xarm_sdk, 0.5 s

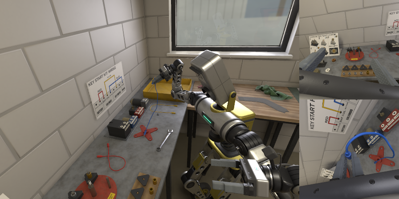R 277 -437 351, 86 -9 -50, -49 -37 -79, 12. L 326 370 384, 85 -51 -12, -51 -78 -35, 110. Base. Camera 573 646 839, -20 -85 -49, -96 27 -8
right.set_servo_cartesian([277.5, -436.5, 350.6, -122.3, -21.2, -82.9])
right.set_gripper_position(96)
left.set_servo_cartesian([325.5, 369.6, 384.1, -108.4, -68.2, -103.4])
left.set_gripper_position(850)
base.move(0.0, 0.0, 0.0)

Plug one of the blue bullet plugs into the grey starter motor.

right.set_servo_cartesian([288.7, -536.0, 248.1, -155.7, -38.6, -79.8])
right.set_gripper_position(1)
left.set_servo_cartesian([325.6, 369.4, 383.6, -108.5, -68.2, -103.4])
base.move(-0.1, 0.0, 0.0)
